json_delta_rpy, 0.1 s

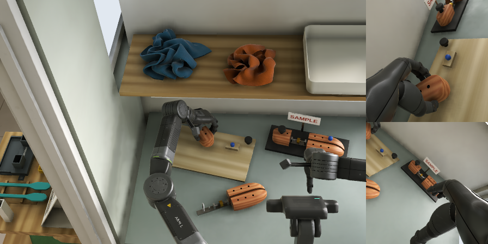R 434 -44 233, 0 0 -100, 100 0 0, 96, tips 15 -12 123, 21 106 124, 4 106 125, -13 107 122, -28 104 102. L 701 311 71, 0 0 -100, -62 78 0, 47, tips 15 -14 124, 24 -76 125, 6 -76 125, -10 -42 56, -22 -42 51. Base. Camera -465 142 1580, 62 13 -77, 11 -99 -8

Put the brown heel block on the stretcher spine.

{"left": {"position": {"x": -15.5, "y": -0.6, "z": 7.5}, "rotation": {"roll": 0.0, "pitch": 0.0, "yaw": -5.2}, "grip": 0.33, "ring": {"ring_x": 0.3, "ring_y": -1.7, "ring_z": -0.8}}}
